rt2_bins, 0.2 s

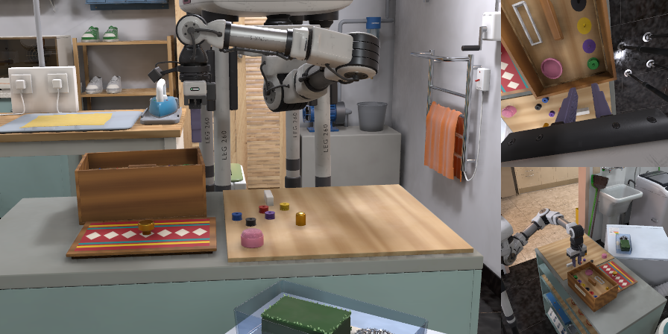R 530 -302 153, 0 0 -100, -99 16 0, 25. Base. Camera 1835 -527 390, -94 25 -23, 26 97 -2

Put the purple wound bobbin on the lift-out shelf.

0 155 145 123 128 128 102 171 128 128 128
